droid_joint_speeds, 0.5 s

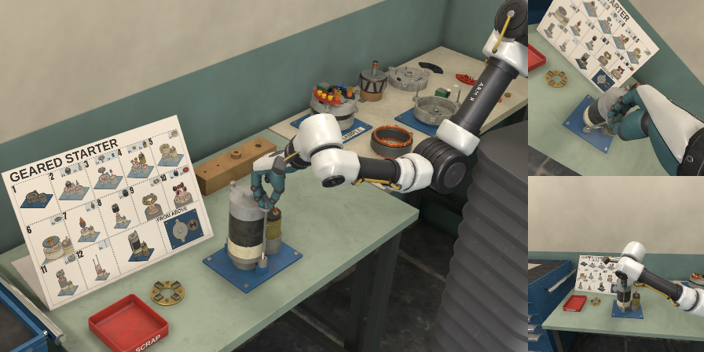R joints 28 -3 84 -37 -96 61, 525 -304 205, 0 1 -100, 35 -94 -1, 1, tips 15 40 124, 24 56 126, 6 56 125, -10 40 63, -21 39 56. Torso joints 449. Base. Camera 1203 754 1107, -44 -70 -56, -86 50 5

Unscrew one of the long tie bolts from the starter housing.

[-0.28, 0.52, 0.57, 1.48, 0.34, -1.63, 1.00, 0.000, 0.000, 0.000, 0.000, 0.000, 0.000, 0.000, 0.000, 0.000, 0.000, -0.001, -0.005, -0.001, 0.001, -0.006, 0.000, 0.000, 0.000, 0.000]
